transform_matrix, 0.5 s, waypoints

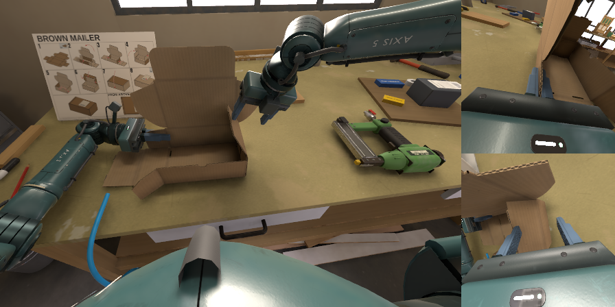R 493 -107 149, 37 26 -89, 2 -96 -28, 72. L 561 140 52, 0 -99 -16, -100 0 2, 3. Base. Head -7 46. Camera 109 -10 414, 69 -8 -72, -12 -99 0
right matrix: 0.927 0.018 0.375 0.493 -0.088 -0.961 0.263 -0.107 0.365 -0.277 -0.889 0.149; gripper: 0.072
left matrix: 0.019 -1.000 -0.001 0.561 -0.159 -0.002 -0.987 0.140 0.987 0.019 -0.159 0.052; gripper: 0.003
base: 0.000 0.000 0.000
head: -0.120 0.798

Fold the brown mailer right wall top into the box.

right matrix: 0.898 -0.008 0.440 0.497 -0.058 -0.993 0.100 -0.062 0.436 -0.116 -0.892 0.114; gripper: 0.080
left matrix: -0.007 -1.000 0.003 0.560 -0.182 -0.002 -0.983 0.140 0.983 -0.007 -0.182 0.051; gripper: 0.000
